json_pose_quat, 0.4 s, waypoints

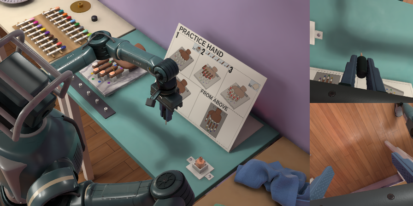R 58 -589 950, 0 0 -100, 0 100 0, 110. L 469 44 907, -1 1 -100, -26 96 1, 18. Base. Camera 32 -912 2045, 27 65 -72, 91 -41 -3
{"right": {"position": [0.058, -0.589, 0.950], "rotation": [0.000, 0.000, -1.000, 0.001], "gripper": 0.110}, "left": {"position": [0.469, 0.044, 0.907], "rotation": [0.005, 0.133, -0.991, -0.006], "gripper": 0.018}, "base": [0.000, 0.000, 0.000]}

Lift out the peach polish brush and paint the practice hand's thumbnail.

{"right": {"rotation": [0.000, 0.000, -1.000, 0.000]}, "left": {"position": [0.514, -0.110, 0.903], "rotation": [0.001, 0.132, -0.991, -0.003], "gripper": 0.008}}
